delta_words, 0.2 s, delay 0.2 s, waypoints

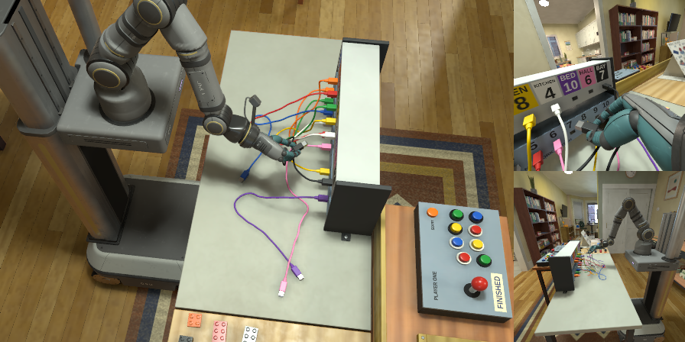R 101 1102 732, 73 58 37, 46 -1 -89, 4, tips 13 27 104, 13 50 105, 5 38 54. Base. Camera 1262, 0 86 52, 100 0 0

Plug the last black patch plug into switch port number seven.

R right 21 down 4 near 2 tipnear 2 cw 27 tipleft 8 close 4t501512496i502488496m500500499 B500500500
